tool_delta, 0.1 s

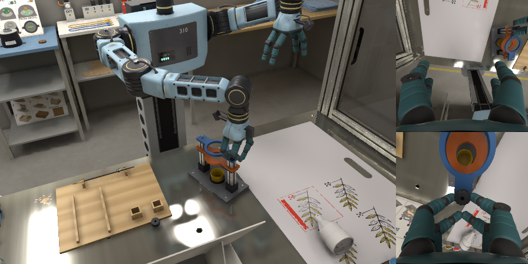R 96 622 762, 0 100 0, 68 -1 73, 21, tips 18 -18 131, 19 20 131, -19 6 127, -19 -6 127. L 261 388 973, 0 100 0, -87 0 -49, 112, tips 19 66 131, 19 -66 131, -19 -66 131, -19 66 131. Base. Camera 794, -2 57 82, 100 4 0

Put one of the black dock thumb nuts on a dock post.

R504489502499500576485t500513496i500478491m500494497r500506497 L500500500500500500500 B500500500
